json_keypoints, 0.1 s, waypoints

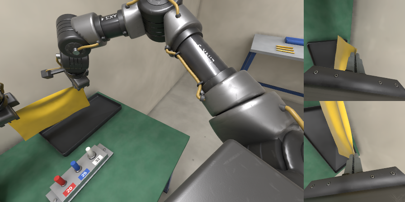R 704 -81 244, 60 11 -79, 77 15 61, 2. L 660 145 244, 60 12 -79, 77 16 62, 3. Base. Camera 114 -49 587, 59 -45 -67, -61 -79 0
{"right": {"points": [631.8, -94.4, 338.3, 695.6, -82.7, 236.7, 712.9, -79.3, 250.4]}, "left": {"points": [587.9, 131.2, 338.6, 669.2, 147.2, 251.1, 651.7, 143.6, 237.1]}, "base": [0.0, 0.0, 0.000]}

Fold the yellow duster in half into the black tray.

{"right": {"points": [658.7, -104.9, 330.4, 720.2, -94.4, 227.2, 739.3, -91.0, 241.8]}, "left": {"points": [607.9, 120.5, 330.5, 689.5, 134.5, 242.6, 669.2, 130.9, 227.0]}, "base": [-0.1, 0.0, 0.000]}
